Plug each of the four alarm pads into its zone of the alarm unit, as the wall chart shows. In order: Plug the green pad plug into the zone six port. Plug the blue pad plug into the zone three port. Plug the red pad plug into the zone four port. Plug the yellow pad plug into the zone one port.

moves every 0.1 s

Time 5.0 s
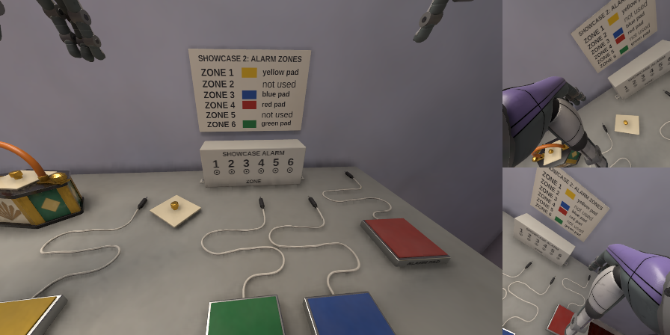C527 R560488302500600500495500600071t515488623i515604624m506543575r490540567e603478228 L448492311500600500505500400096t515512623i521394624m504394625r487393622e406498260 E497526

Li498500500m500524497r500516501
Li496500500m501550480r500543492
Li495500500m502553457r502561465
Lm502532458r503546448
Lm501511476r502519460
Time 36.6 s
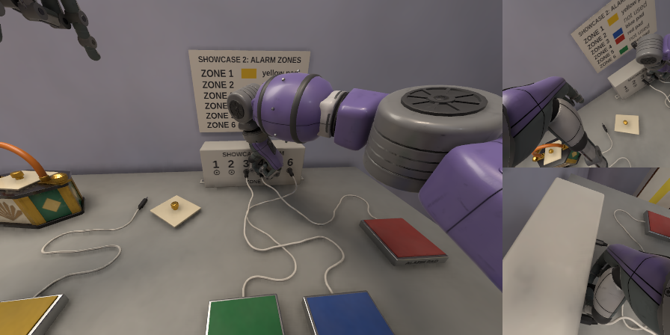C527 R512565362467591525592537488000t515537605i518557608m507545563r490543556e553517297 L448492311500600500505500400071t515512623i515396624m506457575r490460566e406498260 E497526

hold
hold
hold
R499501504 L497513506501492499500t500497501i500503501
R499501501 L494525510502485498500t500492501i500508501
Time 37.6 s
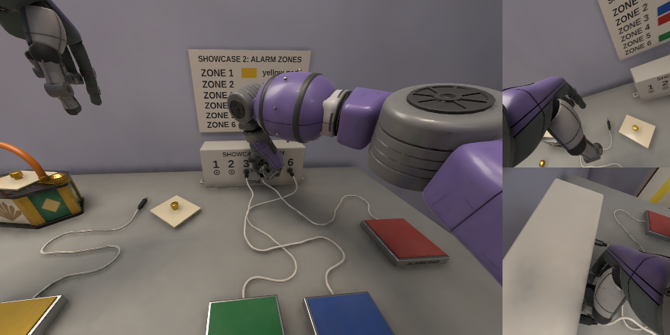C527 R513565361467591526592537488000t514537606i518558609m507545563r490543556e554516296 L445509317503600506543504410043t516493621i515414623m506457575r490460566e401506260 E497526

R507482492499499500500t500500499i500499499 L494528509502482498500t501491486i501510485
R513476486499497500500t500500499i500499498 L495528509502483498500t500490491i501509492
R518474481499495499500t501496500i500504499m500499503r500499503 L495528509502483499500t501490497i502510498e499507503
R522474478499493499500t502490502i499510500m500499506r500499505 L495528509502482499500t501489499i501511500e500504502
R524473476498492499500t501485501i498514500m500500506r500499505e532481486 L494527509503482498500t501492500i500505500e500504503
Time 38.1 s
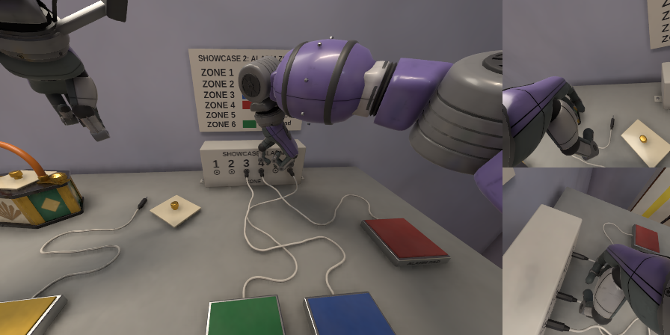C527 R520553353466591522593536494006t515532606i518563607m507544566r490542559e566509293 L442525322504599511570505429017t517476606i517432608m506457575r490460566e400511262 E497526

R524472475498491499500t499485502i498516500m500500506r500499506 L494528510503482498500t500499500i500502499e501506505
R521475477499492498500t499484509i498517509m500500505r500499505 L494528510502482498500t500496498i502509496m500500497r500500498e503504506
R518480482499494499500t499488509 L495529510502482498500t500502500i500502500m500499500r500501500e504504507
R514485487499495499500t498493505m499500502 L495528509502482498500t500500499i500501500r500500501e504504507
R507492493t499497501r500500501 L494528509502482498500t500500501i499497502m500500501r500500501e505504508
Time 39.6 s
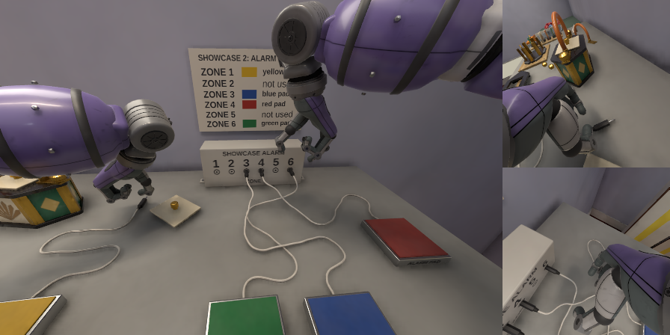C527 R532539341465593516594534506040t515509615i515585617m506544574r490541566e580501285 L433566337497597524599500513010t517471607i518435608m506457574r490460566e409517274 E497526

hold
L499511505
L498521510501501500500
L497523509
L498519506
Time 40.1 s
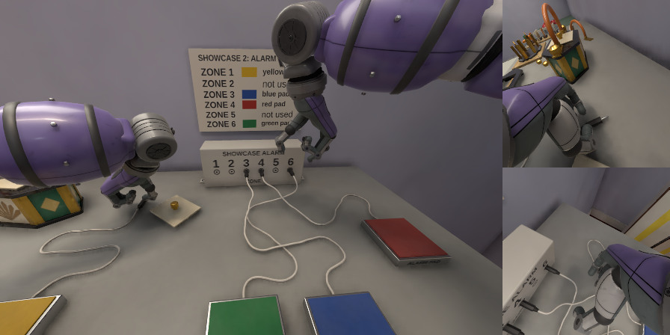C527 R532539341465593516594534506040t515509615i515585617m506544574r490541566e580501285 L432573339497597524599500512010t517471607i518435608m506457574r490460566e410520276 E497526

R500500500 L499516503
L500514501
L500508500
L500504500
Lt500495500i500505500
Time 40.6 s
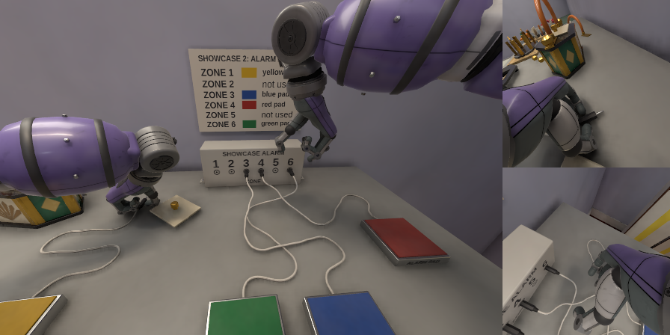C527 R532539341465592516594534506040t515509615i515585617m506544574r490541566e580501285 L432577341497597525599500511010t517471606i518435607m506457574r490460566e410523277 E497526

hold
hold
Lt500498501i500504501
Li500504501
Lt500498501i500505501
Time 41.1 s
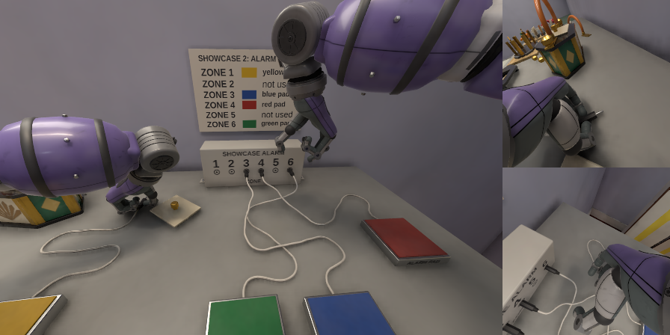C527 R532539341465592516594534506040t515509615i515585617m506544574r490541566e580501285 L432577341497597525599500512003t518467606i518441608m506457574r490460566e410523277 E497526

Lt500501499i500501499
Lt501497498i501504498m500500499r500500498
Lt501493496i502507496m500500497r500500497
Lt501492497r500500497
L501498500t500492497i501508497m500500497r500500497
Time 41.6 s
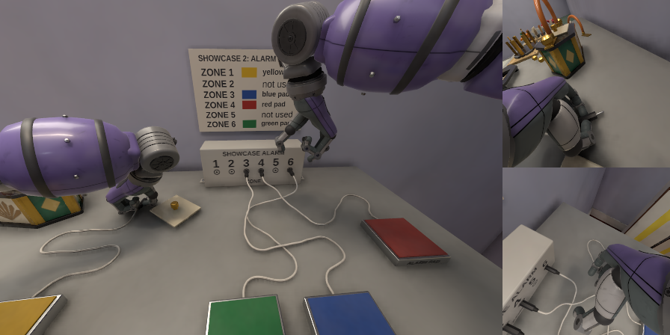C527 R532539341465592516594534506040t515509615i515585617m506544574r490541566e580501285 L432578341497597525599500512000t518465605i520443607m506457571r490460563e410523277 E497526

L501490500m500500497r500500497e502491499
L505482501500500499500t501493498i501507497m500500497r500500497
L512478502500500497500t501496499i501504498m500500497r500500497
L519477503500500495500t501497499i500503498m500500497r500499497
L527474504500500494500m500500497
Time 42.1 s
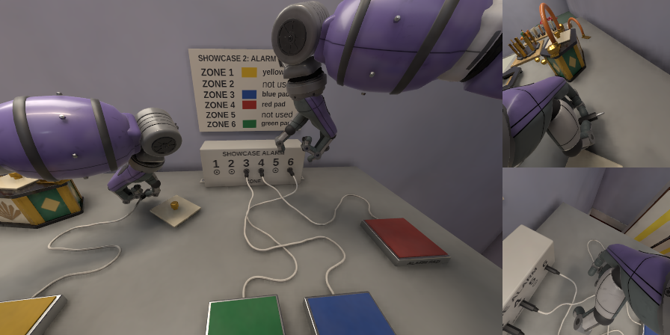C527 R532539341465593516594534506040t515509615i515585617m506544574r490541566e580501285 L437569341501597524599496512001t518465606i519443608m506456566r490459558e412518277 E497526

L534476505501500493500
L539480506501500491500m500499498r500499499
L541487507500500490500e522493511
L542494507500500490500i501504498r500499499e522496511
L542499507501501490500t501495498i501505498e522500512
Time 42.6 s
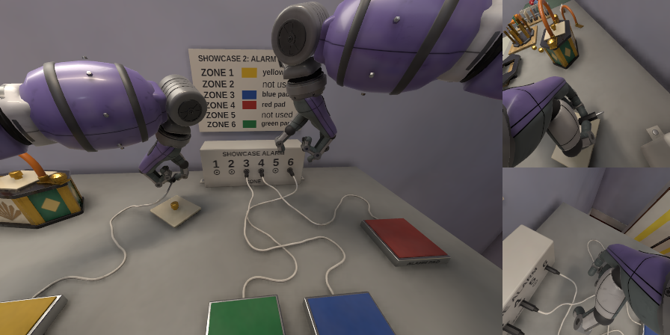C527 R532540341465593516594534506040t515509615i515585617m506544574r490541566e580501285 L459560345517595525597480511001t518465606i518443608m506456564r490458557e423515283 E497526

L543504507501501490500t501494497i501506497r500499499e521503511
L541506507501500491500t501495498i501505497m500499499
L537507507501500491500i501506497
L528509509501500493500t500497499i500504498
L516511511500500496500
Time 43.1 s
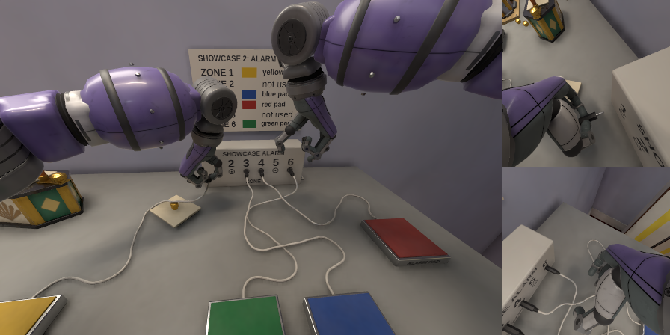C527 R532540341465593516594534506040t515509615i515585617m506544574r490541566e580501285 L480563349532591526593464511001t518465606i518443608m506455563r490457556e434518288 E497526

L507509510500500498500i501504498m500501501
hold
L500501501
hold
hold
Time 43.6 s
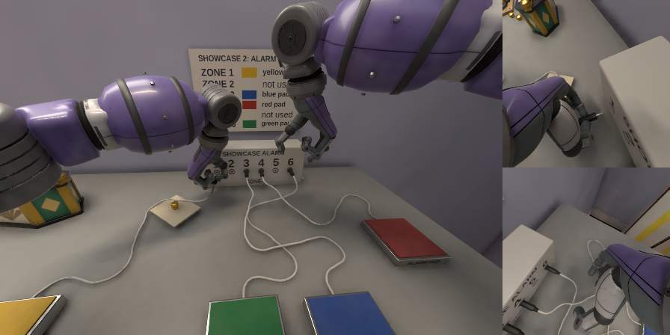C527 R532540341465592516594534506040t515509615i515585617m506544574r490541566e580501285 L482565351534590526592463511001t517465606i519443608m506456564r490457556e436519290 E497526

L499500503502500500500
L498499506504500500500
L498499507503499500500
L499500507
L500500506501500500500
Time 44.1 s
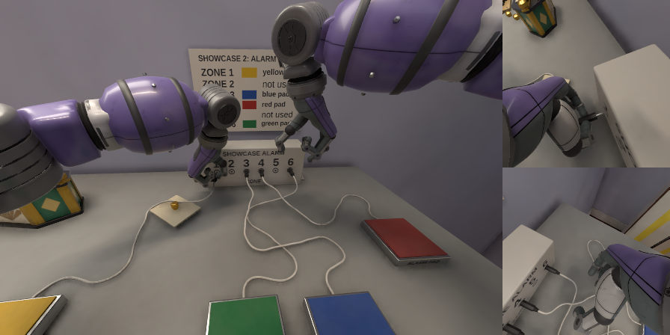C527 R532540341465592516594534506040t515509615i515585617m506544574r490541566e580501285 L481565354533589530592462510001t517465606i519443608m506456564r490457556e437520290 E497526

L500500505
L499500504
hold
hold
L500500500t502496498
Lt502493497i501507496r500500501
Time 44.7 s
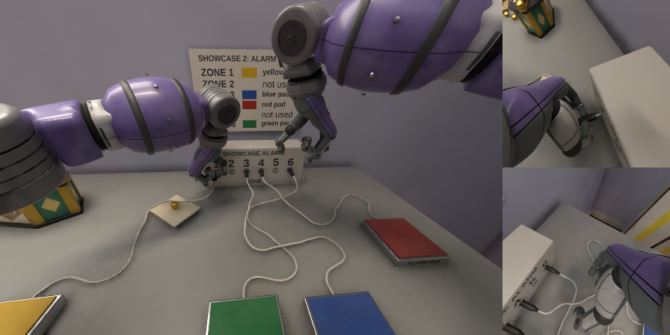C527 R532540341465592516594534506040t515509615i515585617m506544574r490541566e580501285 L481565356534589531592462509001t517465606i519443608m506456564r490457556e437520290 E497526

L500500501500499500500t502487493i502513492m500500501r500501502
L501500502499498500500t503486493m500499500r500500501
L501501504t502488494i501512493r500500499
L500500506t502486492i500515491m500500499
L501499508500498500500t503484490i499517488
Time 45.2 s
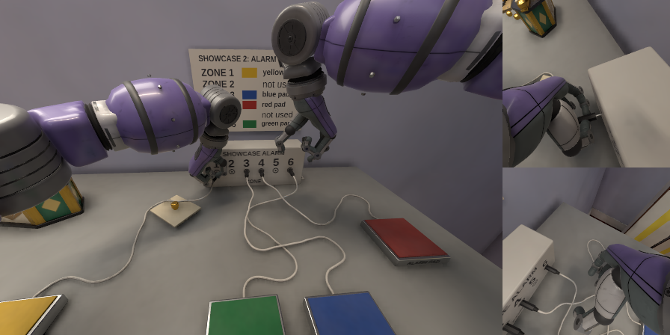C527 R532540341465592516594534506040t515509615i515585617m506544574r490541566e580501285 L481566357533590530592462512000t516464605i523443608m506455563r490457556e439520290 E497526

L502499508499496500500t505482489i500519486
L502500508498496500500t506479487i503520485
L501500508498495500500t507477485i505522483
L500500509
L499501511500498500500
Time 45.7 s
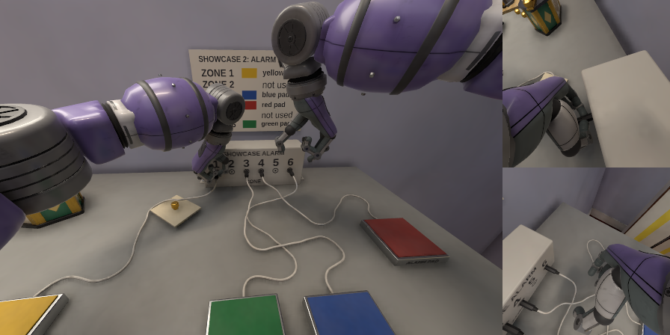C527 R532539341465592516594534506040t515509615i515585617m506544574r490541566e580501285 L481565359531590530591463519000t515463605i519443607m506455563r490457556e444521292 E497526

L499501510500499500500t506478485
hold
hold
hold
L500500503
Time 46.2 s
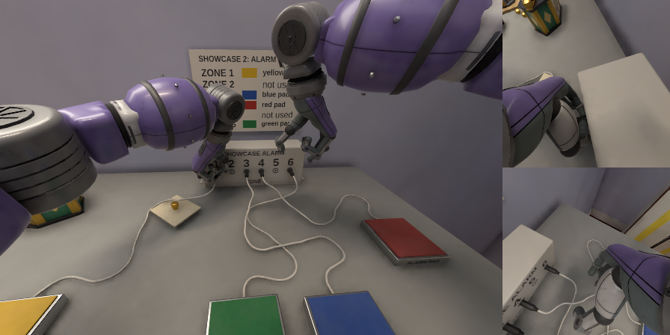C527 R532539341465592516594534506040t515509615i515585617m506544574r490541566e580501285 L481565360530590530591463520000t514463605i519443607m506455563r490457556e445521292 E497526

L501501501
L501501500
L501500500t505483489i504518488
Lt501494497i501507497
Lt499500500i500500501
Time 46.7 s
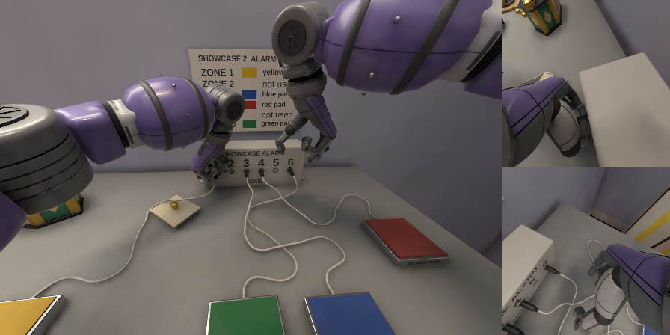C527 R532540341465592516594534506040t515509615i515585617m506544574r490541566e580501285 L481565359530590530591463520000t514463605i518443608m506455563r490457556e445521292 E497526

Lt500501500i500499500
Lt500502500i500499499
Lt501503500i500499499
Lt501505500i500495499m500500502r500501502
Lt502504501i499495500m500501506r500501505
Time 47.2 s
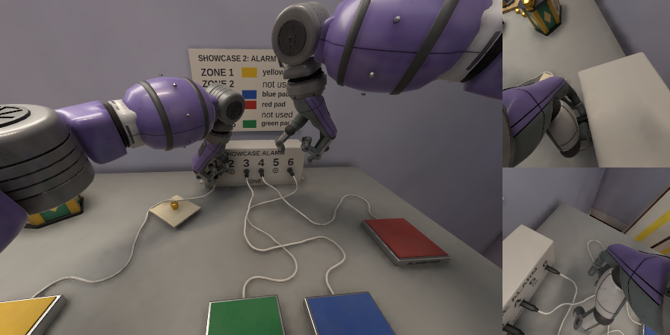C527 R532540341465592516594534506040t515509615i515585617m506544574r490541566e580501285 L481565359530590530591463520005t514467605i518439607m506455564r490458556e445521292 E497526

Lt502502501m500500506r500501505
Lt502501501m500500506r500501506
L499498499t501504500i499497500m500501505r500501505
L496489494t500509501i499492500m500501504r500501504e494489496
L492477487499501500500t499512502i499487500m500500502e487485493
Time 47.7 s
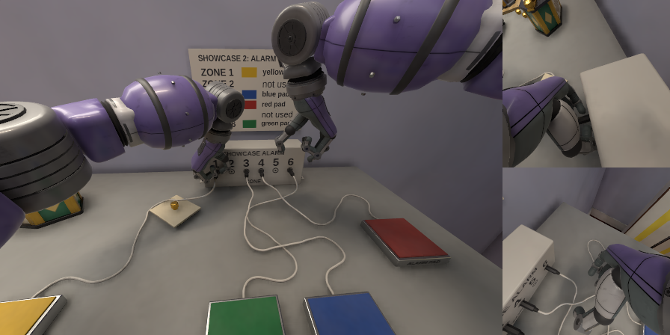C527 R532540341465592516594534506040t515509615i515585617m506544574r490541566e580501285 L481563358530590530591463520015t517474606i517432608m506457573r490460565e444519291 E497526

L490469478499504500500t497515508i498485508m500500501e479483490
L490468472498507501500t498512508
L490465468497509501500i499494506
L490466467497509502500
L492471471497508501500t500501501e484482486
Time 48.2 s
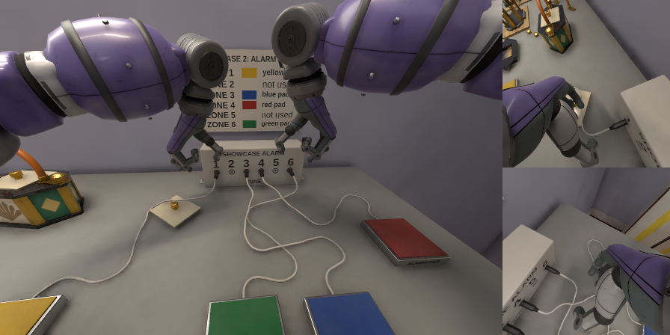C527 R532540341465592516594534506040t515509615i515585617m506544574r490541566e580501285 L475546343532592524593465510039t514490615i515416616m506457574r490460566e432510285 E497526

L494478478497506501500t501500500e489479485
L497488489t501500500e496486491
L499496497499501500500
hold
hold
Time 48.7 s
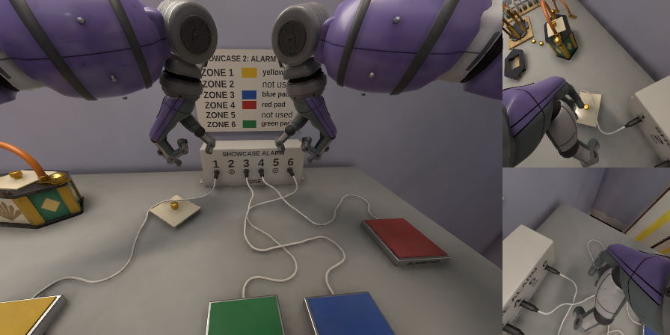C527 R532540341465592516594534506040t515509615i515585617m506544574r490541566e580501285 L474540337533592519594466505039t515491615i515416617m506457574r490460566e429504281 E497526

hold
hold
hold
hold
hold
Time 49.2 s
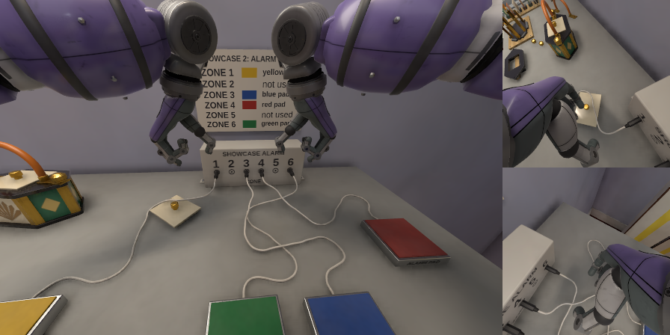C527 R532540341465592516594534506040t515509615i515585617m506544574r490541566e580501285 L474540337533592519594466506039t515491615i515416617m506457574r490460566e429504281 E497526

hold
hold
hold
hold
hold
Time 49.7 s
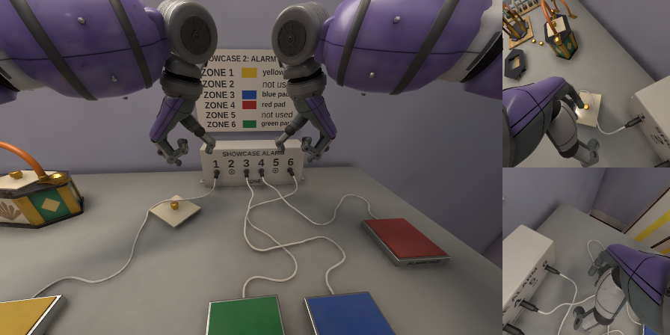C527 R532540341465592516594534506040t515509615i515585617m506544574r490541566e580501285 L474540337533592519594466506039t515491615i515416617m506457574r490460566e429504281 E497526

done
